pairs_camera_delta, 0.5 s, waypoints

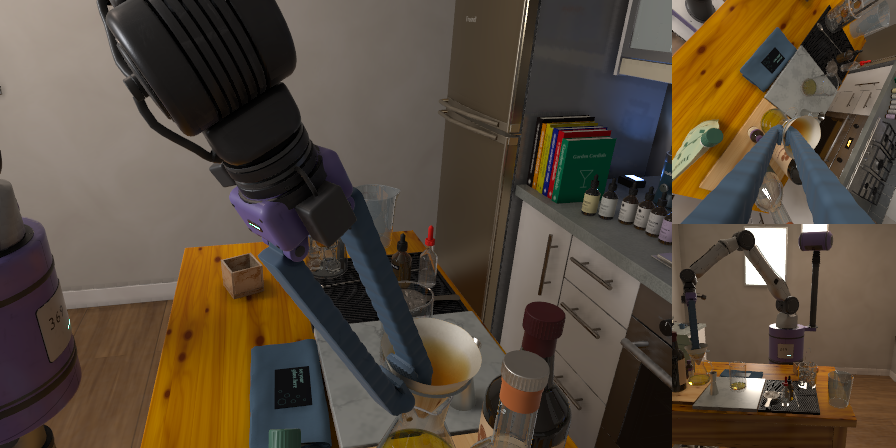R 72 174 563, 37 69 62, 68 -65 32, 3. Camera 1530, 0 -91 -40

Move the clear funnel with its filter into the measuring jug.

position x=+0 y=-103 z=-31 rotation rx=+0.0 ry=+0.1 rz=+0.0 grip=-3
